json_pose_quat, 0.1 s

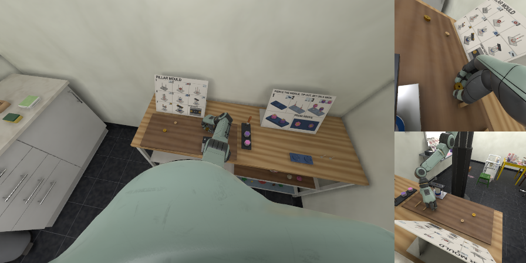R 673 -203 31, 0 0 -100, 86 51 0, 19, tips 19 37 149, 31 75 150, 9 75 150, -13 49 72. Camera 96 -13 979, 51 -10 -86, -19 -98 0
{"arm": {"position": [0.673, -0.203, 0.031], "rotation": [0.000, 0.496, 0.868, 0.000], "gripper": 0.019, "thumb": [0.019, 0.037, 0.149], "index": [0.031, 0.075, 0.150], "middle": [0.009, 0.075, 0.150], "ring": [-0.013, 0.049, 0.072]}}

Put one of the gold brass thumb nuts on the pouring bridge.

{"arm": {"position": [0.673, -0.203, 0.030], "rotation": [0.001, 0.496, 0.868, 0.001], "gripper": 0.004, "thumb": [0.021, 0.053, 0.144], "index": [0.030, 0.068, 0.147], "middle": [0.008, 0.067, 0.147], "ring": [-0.013, 0.050, 0.069]}}
